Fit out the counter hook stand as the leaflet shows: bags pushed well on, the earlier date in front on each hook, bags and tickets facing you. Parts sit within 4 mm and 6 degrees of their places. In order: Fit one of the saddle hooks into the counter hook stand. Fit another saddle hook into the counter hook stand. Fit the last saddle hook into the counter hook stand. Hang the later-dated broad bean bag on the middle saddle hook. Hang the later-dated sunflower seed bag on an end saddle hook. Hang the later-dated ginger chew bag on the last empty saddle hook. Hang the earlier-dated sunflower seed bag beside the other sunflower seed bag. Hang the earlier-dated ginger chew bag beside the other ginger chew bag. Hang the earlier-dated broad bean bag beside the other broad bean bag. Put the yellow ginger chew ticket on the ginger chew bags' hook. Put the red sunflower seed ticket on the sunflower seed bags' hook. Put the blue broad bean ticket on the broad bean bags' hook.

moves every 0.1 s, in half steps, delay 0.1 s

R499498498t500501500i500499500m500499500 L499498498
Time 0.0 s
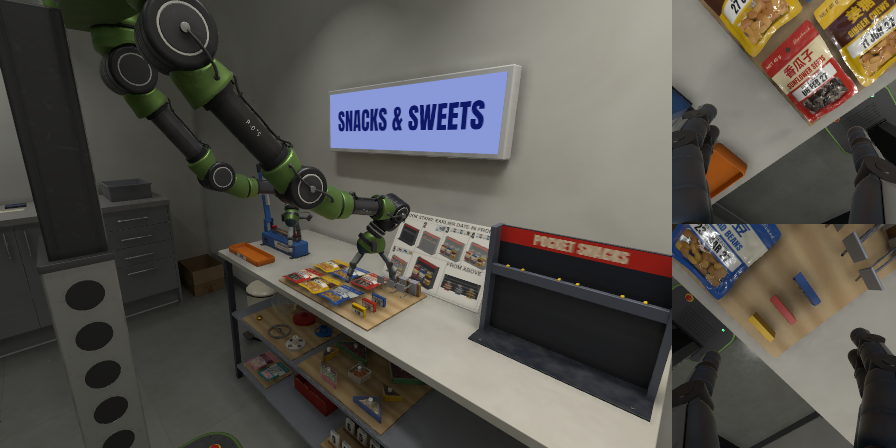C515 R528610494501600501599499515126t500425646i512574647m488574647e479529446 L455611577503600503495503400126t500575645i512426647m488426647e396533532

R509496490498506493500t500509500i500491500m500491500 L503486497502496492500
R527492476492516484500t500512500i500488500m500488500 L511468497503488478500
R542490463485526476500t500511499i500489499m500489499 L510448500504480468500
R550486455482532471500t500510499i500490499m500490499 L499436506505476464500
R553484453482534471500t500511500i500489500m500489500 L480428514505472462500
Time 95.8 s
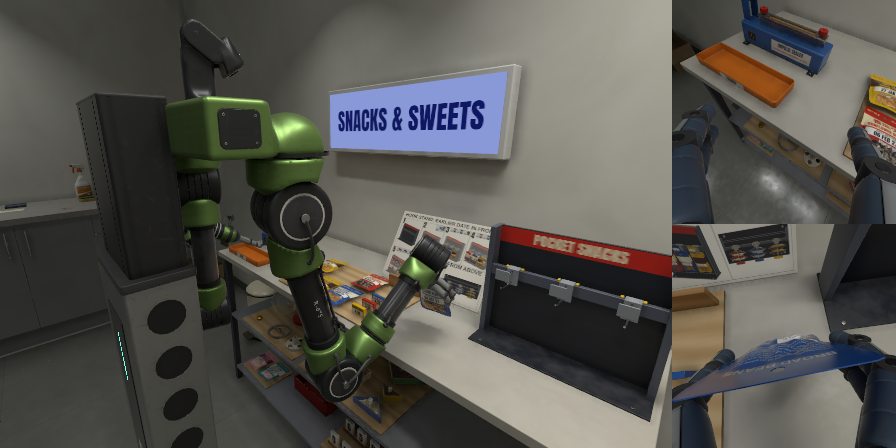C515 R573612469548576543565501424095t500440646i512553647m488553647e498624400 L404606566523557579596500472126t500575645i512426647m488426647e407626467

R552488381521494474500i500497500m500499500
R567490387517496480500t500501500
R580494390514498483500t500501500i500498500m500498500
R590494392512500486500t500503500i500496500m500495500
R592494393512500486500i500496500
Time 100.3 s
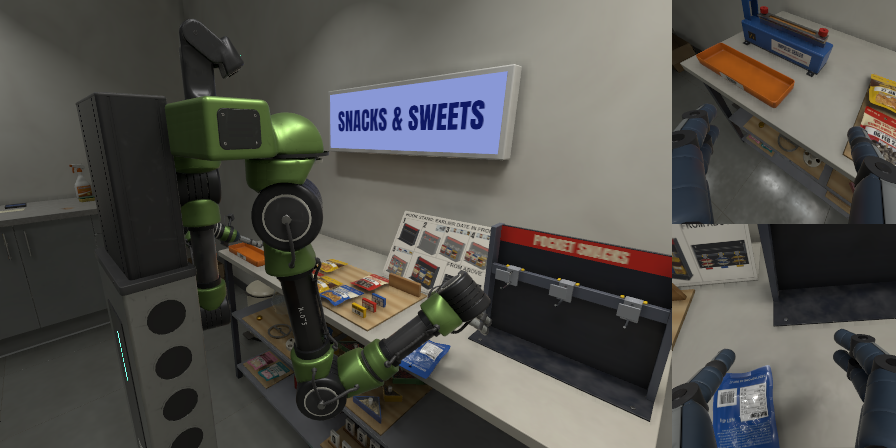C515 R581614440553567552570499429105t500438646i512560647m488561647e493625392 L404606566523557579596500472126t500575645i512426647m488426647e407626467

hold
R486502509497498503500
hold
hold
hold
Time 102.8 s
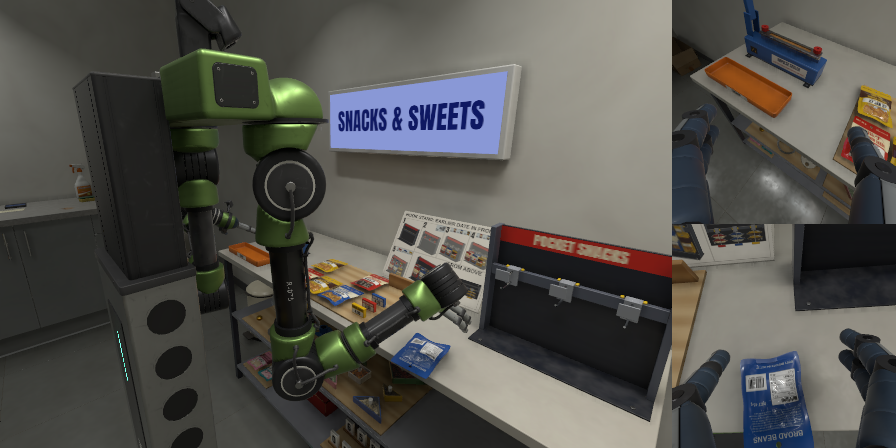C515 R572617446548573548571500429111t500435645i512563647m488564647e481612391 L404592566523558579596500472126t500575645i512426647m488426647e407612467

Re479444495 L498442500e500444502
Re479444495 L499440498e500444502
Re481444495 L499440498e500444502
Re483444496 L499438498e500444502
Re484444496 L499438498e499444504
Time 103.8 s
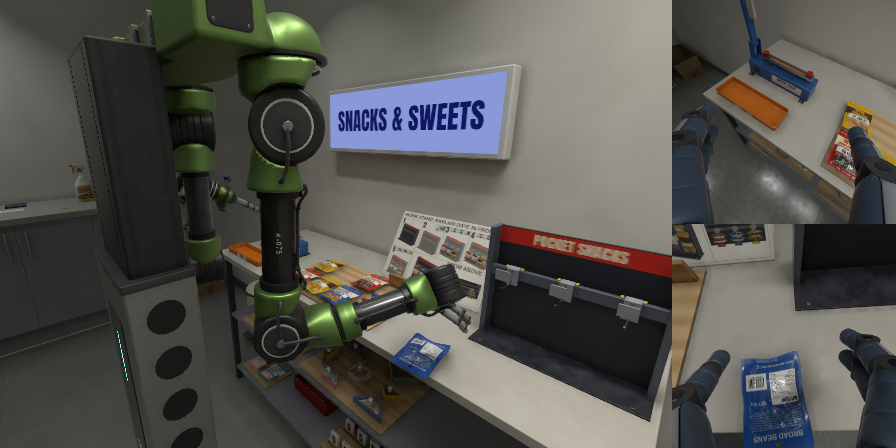C515 R572617446548573548571500430111t500435645i512563647m488564647e474589390 L404568566523558579596500472126t500575645i512426647m488426647e407589468

Re494444499 L499448498e500446498
Re496446499 L499450498e503446495
Re496446499 L499454498e504446493
R496498499e498450500 L499458498e504448493
Re500456500 L499462498e503456495
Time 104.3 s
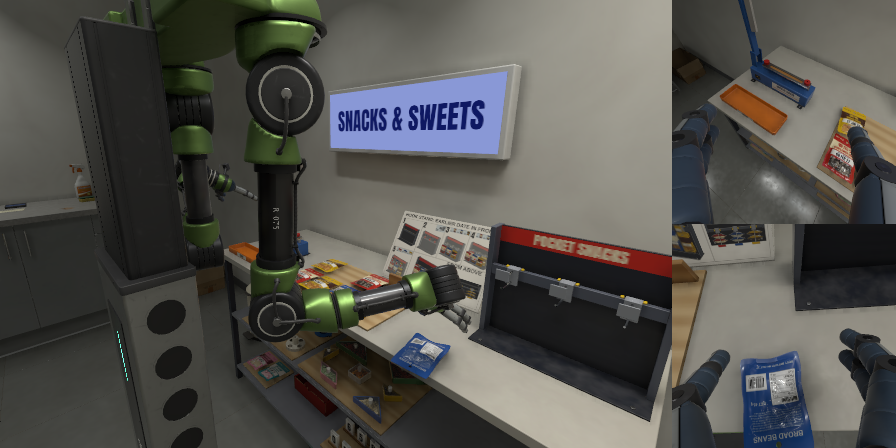C515 R572617446548573548571500430111t500435645i512563647m488564647e473577390 L404557566523557579596500472126t500575645i512426647m488426647e407578468

Re500464500 L499466498e500464498
Re502472500 L498470500e500472500
Re502476500 L498476500e500476500
R500496498 L498480500e500482500
L500486498e500486500
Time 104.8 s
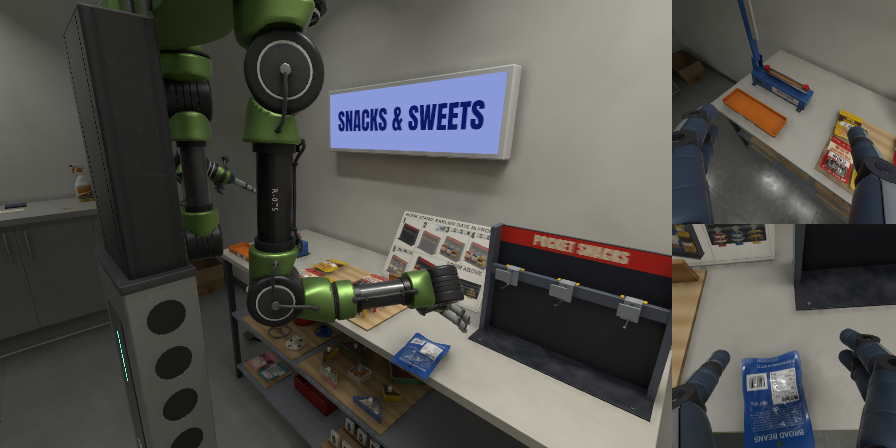C515 R572617446548573548571500430111t500435645i512563647m488564647e473570390 L404551566523557579596500472126t500575645i512426647m488426647e407570467

L500490498
hold
L499496498
hold
hold
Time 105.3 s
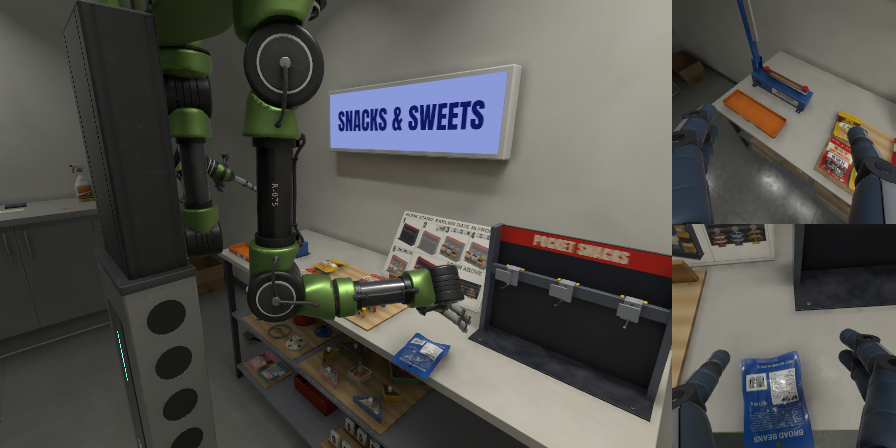C515 R572616446548573548571500429111t500435645i512563647m488564647e473568390 L404549566523558579596500472126t500575645i512426647m488426647e407569467

R490504498489500510500
R483510496480498522500
R477516494471498528500
R475518492468498531500
R473518491468498531500
R473518491467498533500
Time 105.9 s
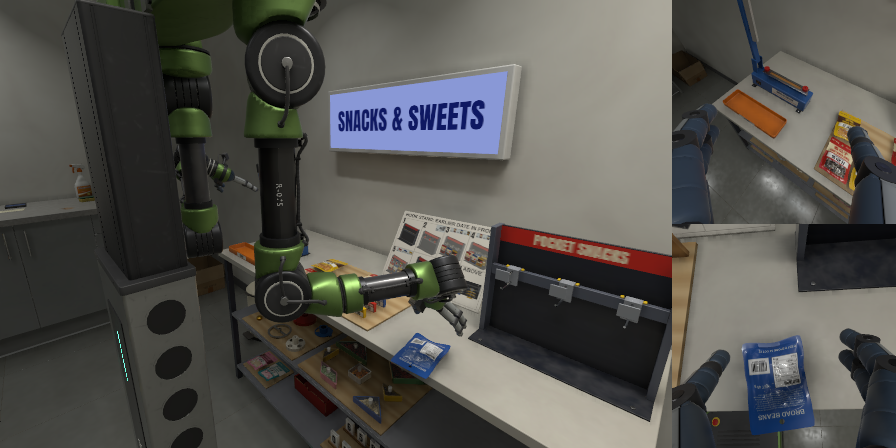C515 R569619445538585538572500430111t500435645i512563647m488564647e477569390 L404549566523557579596500472126t500575645i512426647m488426647e407569467

R475518492465498533500
R475518492465498533500
R475518492466498531500
R475522494468498529500
R479538495475498525500
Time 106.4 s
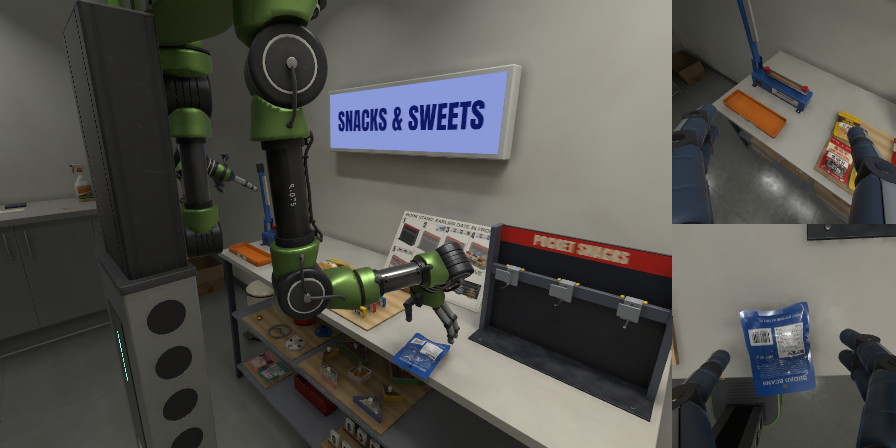C515 R563624444516597516573499431111t500435645i512563647m488564647e486569393 L404549566523557579596500472126t500575645i512426647m488426647e407569467

R486552497484498517500
R493544496
R495526497497500503500
hold
hold
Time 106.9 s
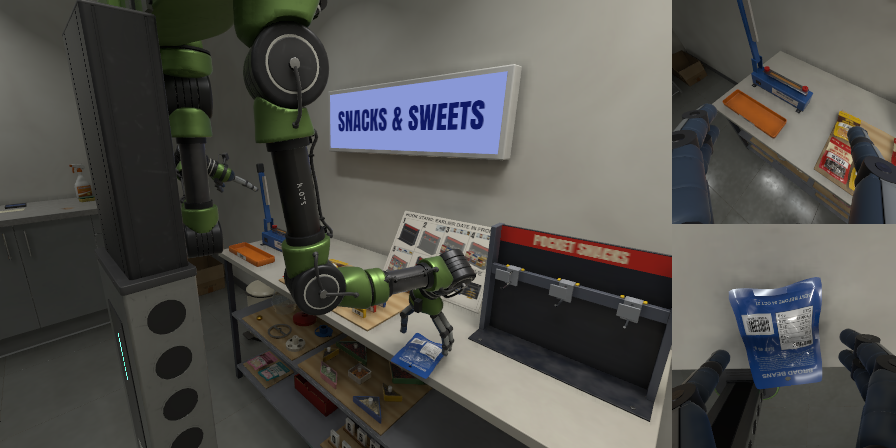C515 R560632443505600505573500432111t500435645i512563647m488564647e491568395 L404549566523558579596500472126t500575645i512426647m488426647e407569467

hold
hold
R493514494498496500500t500502500i500499500m500499500
R488528489498492500500t500504501i500498500m500498500
R488538489498490500500t500502500i500499500m500499500
R492540492t500503500i500498500m500498500
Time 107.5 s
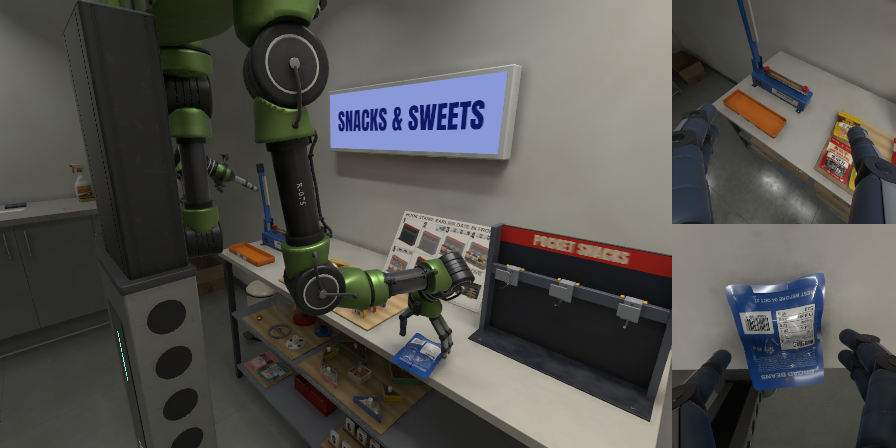C515 R559634442505600504574499433108t500437646i512562647m488563647e491568395 L404549566523558579596500472126t500575645i512426647m488426647e407569467

R497540497t500499500i500500499m500499500
R500536500i500501500
R500524500i500501500
R500512500
hold
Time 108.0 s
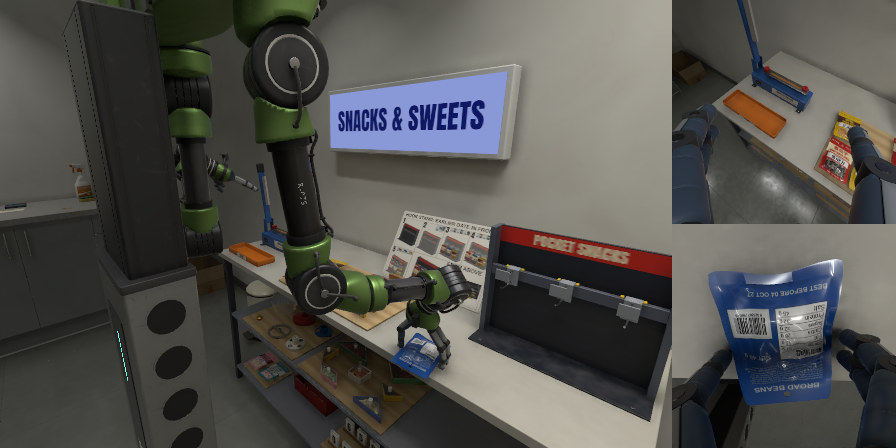C515 R559642441504600504576499435108t500437646i512562647m488562647e492568396 L404549566523558579596500472126t500575645i512426647m488426647e407569467

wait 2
Rt500504500i500495500m500496500
hold
Rt500504500i500495500m500496500
Rt500499500i500499500m500496500
Rm500500499
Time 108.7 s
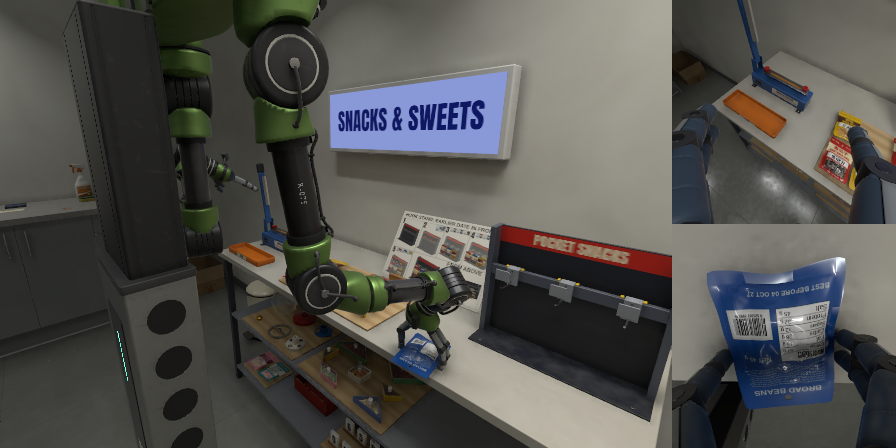C515 R559642441505600504576499435102t500440646i512559646m488559647e492568396 L404549566523557579596500472126t500575645i512426647m488426647e407569467

Rt500504500i500497500m500498500
Rt500507501i500496501
Ri500496501m500497501
Ri500494501m500495501
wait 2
R499496498t500503500i500496500
R499494498m500497500
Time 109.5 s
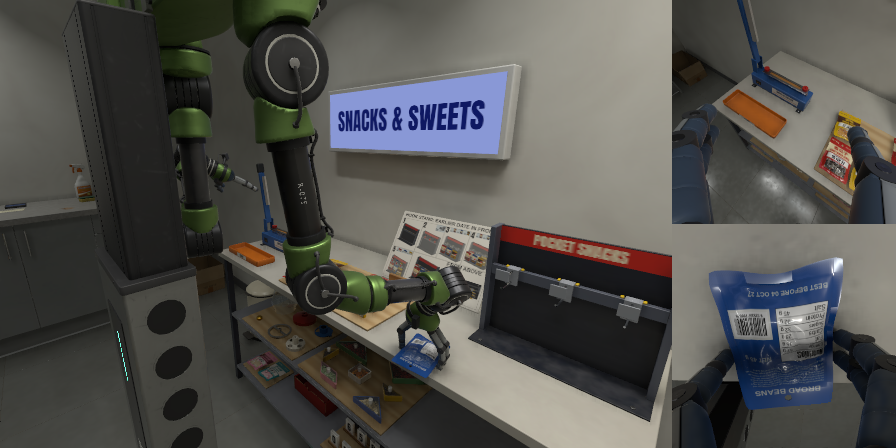C515 R559642441505600504576499435098t500441646i512557647m488557647e492568396 L404549566523557579596500472126t500575645i512426647m488426647e407569467

R499492498i500497500m500498500
R500486500i500498500
R500464500
R500440500
R503426505503502497500m500499500
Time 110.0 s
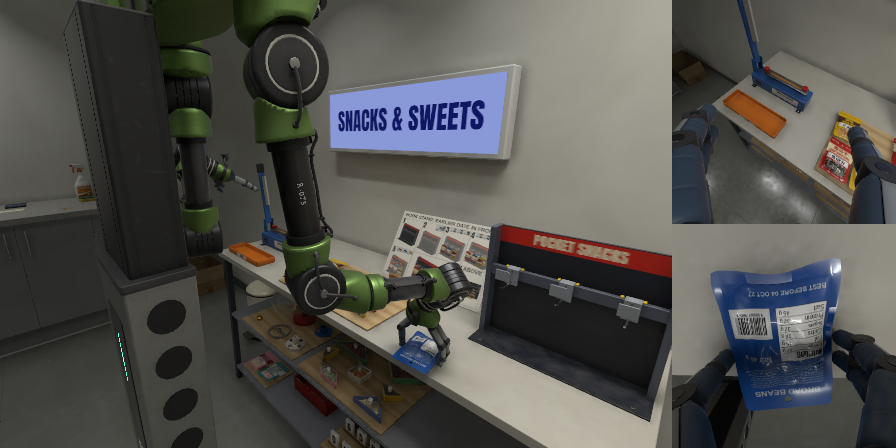C515 R559639441505600504576499435097t500442646i512556647m488556647e491568396 L404549566523557579596500472126t500575645i512426647m488426647e407569467

R506428510508504494500t500503500i500496500m500498500
R512442519514506485500
R520458529520508478500
R525472539526510471500
R530478544528510468500
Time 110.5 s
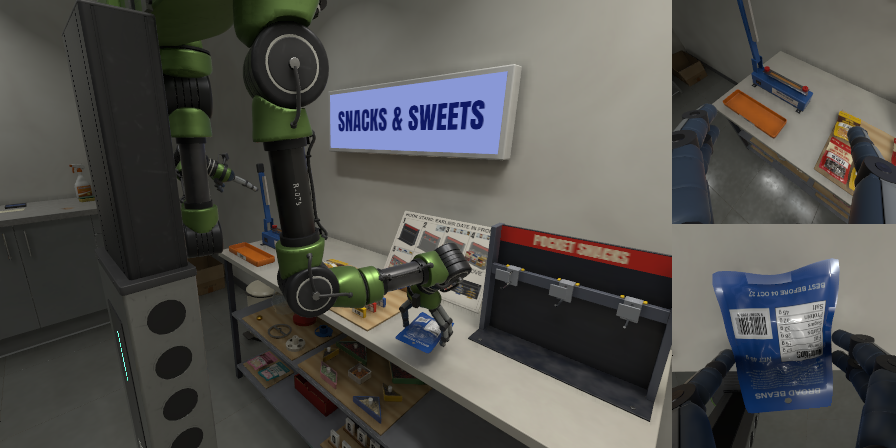C515 R562627445514598511574497433096t500442645i512555646m488555647e488568394 L404549566523557579596500472126t500575645i512426647m488426647e407569467

R532482547529512466500
R532482547529512466500
R531484549531512466500
R531484549531512464500
R531484549531512464500
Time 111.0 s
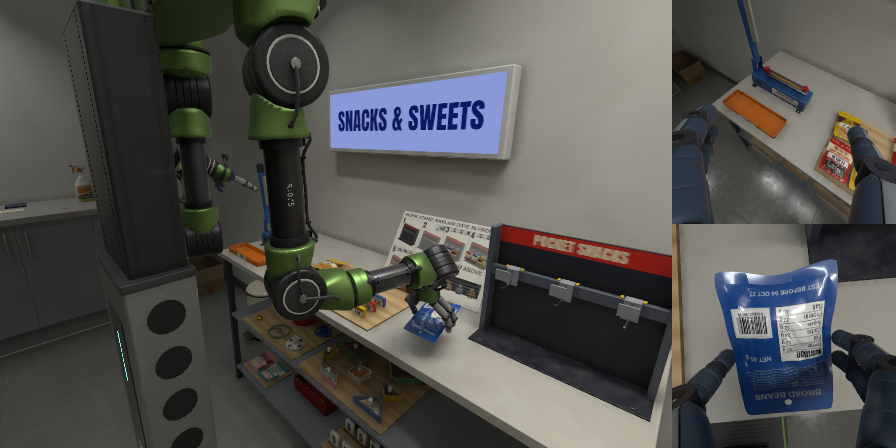C515 R569623456537588528567496426095t500442645i512555646m488555647e482569392 L404549566523558579596500472126t500575645i512426647m488426647e407569467

R532484547529512464500t500504501i500496501m500498501
R532484547529512464500
R532486547531512464500
R532486547531512464500
R532486547531512464500
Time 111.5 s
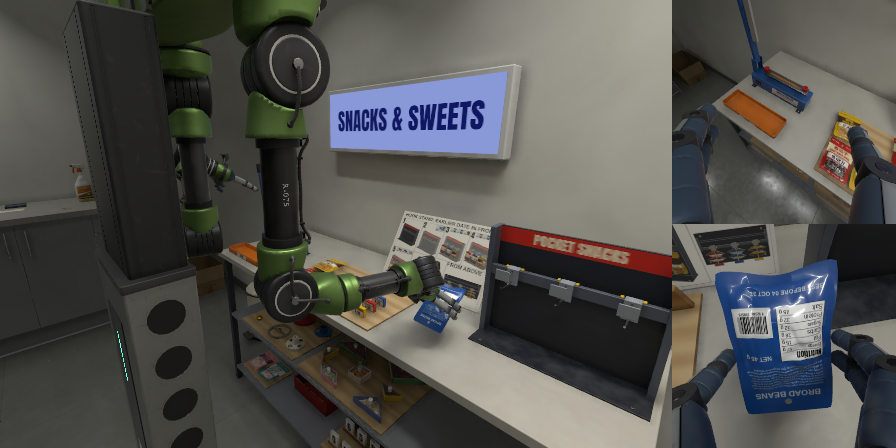C515 R576620467560569541560496420094t500443646i512555647m488555647e478569390 L404549566523558579596500472126t500575645i512426647m488426647e407569467

R528490544529512464500
R525494539529510464500
R519502531530508462500
R515512522528506461500
R508522510526504461500
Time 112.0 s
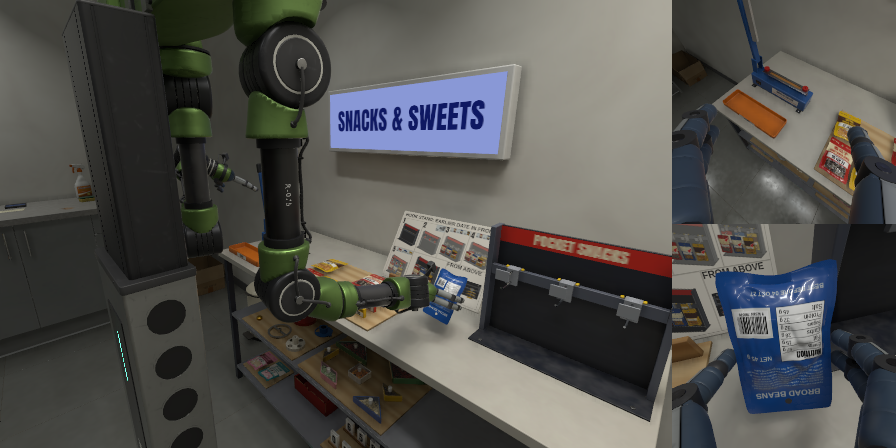C515 R582618476577542548553499415094t500444646i512555647m488554647e479569390 L404549566523558579596500472126t500575645i512426647m488426647e407569467

R503528503524502461500
R500532500524502461500
R500532498524502461500
R501532496524502462500
R501530494520502468500
